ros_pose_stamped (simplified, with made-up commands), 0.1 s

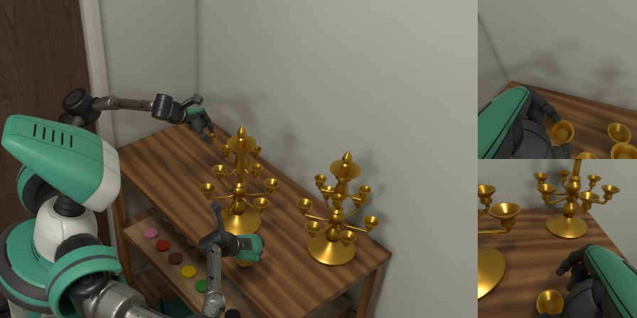R 540 -100 78, 16 48 -86, 96 -28 2, 38, tips 15 10 124, 15 83 125, 6 43 74, -10 40 66, -22 39 60. L 568 232 256, 43 -28 -85, -59 -80 -3, 19, tips 15 -24 125, 15 -70 125, 7 -45 64, -10 -43 57, -22 -41 52. Base. Camera -43 -1169 1336, 36 71 -61, 90 -43 4
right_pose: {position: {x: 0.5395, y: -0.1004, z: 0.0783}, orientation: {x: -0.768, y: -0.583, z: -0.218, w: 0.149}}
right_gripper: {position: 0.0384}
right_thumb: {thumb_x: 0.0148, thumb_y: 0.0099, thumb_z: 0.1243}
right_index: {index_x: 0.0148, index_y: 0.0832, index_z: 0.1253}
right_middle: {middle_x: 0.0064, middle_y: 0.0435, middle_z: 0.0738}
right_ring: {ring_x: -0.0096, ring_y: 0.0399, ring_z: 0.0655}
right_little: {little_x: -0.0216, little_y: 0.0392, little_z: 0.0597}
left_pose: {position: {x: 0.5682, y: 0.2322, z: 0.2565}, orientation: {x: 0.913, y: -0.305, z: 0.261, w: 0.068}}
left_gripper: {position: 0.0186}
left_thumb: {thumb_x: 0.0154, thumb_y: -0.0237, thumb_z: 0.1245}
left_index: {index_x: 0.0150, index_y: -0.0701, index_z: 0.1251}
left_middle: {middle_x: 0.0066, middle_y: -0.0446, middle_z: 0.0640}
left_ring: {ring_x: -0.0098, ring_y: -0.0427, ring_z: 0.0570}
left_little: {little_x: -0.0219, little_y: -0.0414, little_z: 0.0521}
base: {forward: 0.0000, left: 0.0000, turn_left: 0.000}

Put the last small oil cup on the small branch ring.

right_pose: {position: {x: 0.5399, y: -0.1004, z: 0.0782}, orientation: {x: -0.769, y: -0.582, z: -0.218, w: 0.149}}
right_gripper: {position: 0.0387}
right_thumb: {thumb_x: 0.0148, thumb_y: 0.0100, thumb_z: 0.1243}
right_index: {index_x: 0.0148, index_y: 0.0833, index_z: 0.1253}
right_middle: {middle_x: 0.0064, middle_y: 0.0432, middle_z: 0.0731}
right_ring: {ring_x: -0.0096, ring_y: 0.0400, ring_z: 0.0649}
right_little: {little_x: -0.0214, little_y: 0.0392, little_z: 0.0597}
left_pose: {position: {x: 0.5330, y: 0.1850, z: 0.2590}, orientation: {x: 0.935, y: -0.235, z: 0.260, w: 0.053}}
left_gripper: {position: 0.0037}
left_thumb: {thumb_x: 0.0162, thumb_y: -0.0316, thumb_z: 0.1232}
left_index: {index_x: 0.0159, index_y: -0.0627, index_z: 0.1242}
left_middle: {middle_x: 0.0066, middle_y: -0.0446, middle_z: 0.0639}
left_ring: {ring_x: -0.0100, ring_y: -0.0426, ring_z: 0.0576}
left_little: {little_x: -0.0216, little_y: -0.0414, little_z: 0.0521}
